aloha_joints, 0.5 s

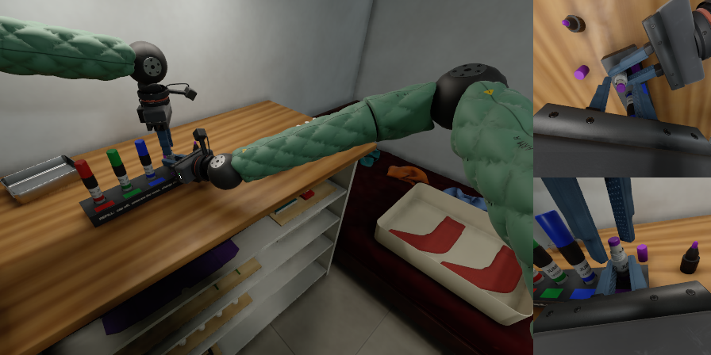R joints 100 18 -113 110 -14 -33 -65, 747 264 57, 53 83 -18, 84 -54 0, 20. L joints 127 46 -127 108 111 -76 152, 744 261 103, -1 0 -100, -98 -20 1, 36. Torso joints 443. Base. Camera 150 2 437, 80 -1 -60, -1 -100 0
[2.215, 0.808, -2.211, 1.884, 1.940, -1.318, 2.659, 0.33, 1.741, 0.309, -1.975, 1.918, -0.250, -0.583, -1.129, 0.19, 0.443, 0.000, 0.000, 0.000]

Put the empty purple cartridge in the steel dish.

[2.213, 0.809, -2.211, 1.883, 1.940, -1.318, 2.657, 0.00, 1.741, 0.308, -1.975, 1.918, -0.250, -0.583, -1.130, 0.00, 0.443, 0.000, 0.000, 0.000]
